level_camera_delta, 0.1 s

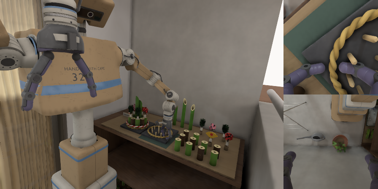R -166 93 336, 0 100 0, 59 0 81, 126, tips 0 -74 146, 0 74 147. L 193 535 971, -1 100 0, -36 0 93, 22, tips 0 22 129, 0 -17 130. Base. Camera 560, 1 23 97, 100 -5 0

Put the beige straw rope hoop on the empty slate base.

R500500500 L500500500500500500522t500510502i500487500 B500500500
